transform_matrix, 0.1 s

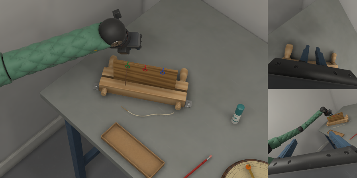R 613 -167 1210, 22 96 -18, 89 -27 -37, 110. L 1063 434 932, 53 11 -84, 59 -76 28, 22. Camera 386 -317 2165, 38 41 -83, 77 -64 3
right matrix: 0.404 0.887 0.222 0.613 0.073 -0.273 0.959 -0.167 0.912 -0.371 -0.175 1.210; gripper: 0.110
left matrix: 0.605 0.592 0.532 1.063 0.646 -0.756 0.105 0.434 0.464 0.281 -0.840 0.932; gripper: 0.022

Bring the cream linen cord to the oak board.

right matrix: 0.403 0.888 0.222 0.613 0.073 -0.273 0.959 -0.167 0.912 -0.371 -0.175 1.210
